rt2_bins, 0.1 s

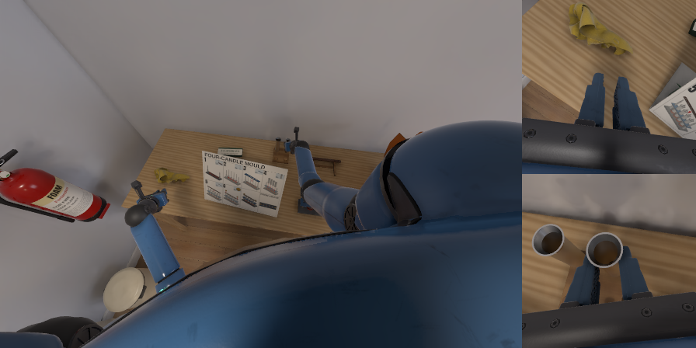R 670 -437 894, 69 -12 -71, -17 -99 0, 27. L 550 276 1013, 70 -6 -71, -8 -100 0, 16. Base. Camera 92 -25 1739, 46 -18 -87, -37 -93 0

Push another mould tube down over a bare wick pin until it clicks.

0 128 128 131 128 128 128 255 128 128 128 128 128 128 213 128 128 128
